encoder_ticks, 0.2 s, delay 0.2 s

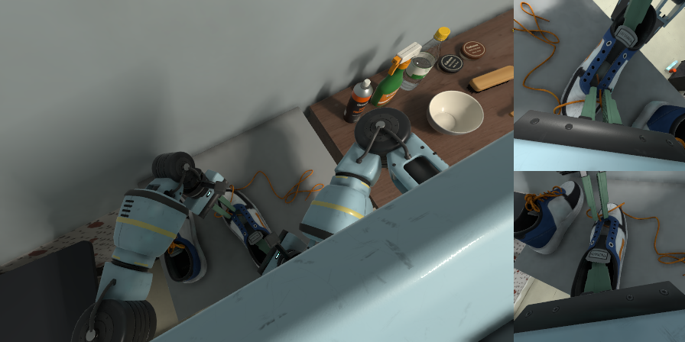R joints 101 19 -106 137 -155 94 101, 373 -7 92, 65 23 -72, 34 -94 0, 0. L joints 103 7 -90 57 -69 97 -106, 496 15 84, -50 -14 -86, -37 93 6, 12. Torso joints 439. Base. Camera 307 -37 744, 33 -11 -94, -59 -80 -11
3196,2263,842,3606,279,3118,3199,0,3220,2127,1029,2698,1261,3148,838,12,439,0,0,2048

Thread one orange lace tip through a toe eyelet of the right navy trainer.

3197,2265,844,3607,281,3117,3198,0,3222,2128,1031,2698,1263,3147,843,13,439,0,0,2048
